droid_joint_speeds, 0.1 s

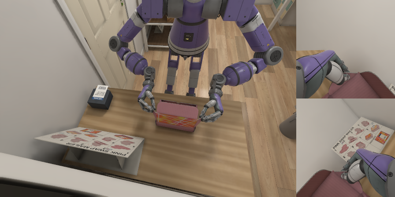R joints 39 51 -60 119 133 52 -1, 504 -127 174, 71 68 -15, 69 -72 1, 0, tips 16 39 123, 22 51 126, 3 51 125, -12 51 120. L joints 37 49 -57 118 133 50 -4, 505 119 174, 70 -70 -15, -71 -71 -1, 0, tips 16 -40 123, 21 -52 126, 5 -52 125, -12 -51 122. Torso joints 479. Base. Camera 830 -5 828, -50 -20 -84, -23 97 -10

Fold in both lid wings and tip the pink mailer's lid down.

[-0.10, -0.67, -0.03, -0.02, -0.20, 0.95, -0.44, 1.00, -0.012, -0.005, 0.007, 0.004, -0.015, -0.014, 0.000, 0.000, 0.000, 0.000, 0.000, 0.000, -0.12, -0.68, -0.03, -0.03, -0.26, 0.94, -0.36, 1.00, 0.000, 0.000, 0.000, -0.003, 0.020, -0.004, 0.000, 0.000, 0.000, 0.000, 0.009, -0.009, 0.000, 0.000, 0.000, 0.00]
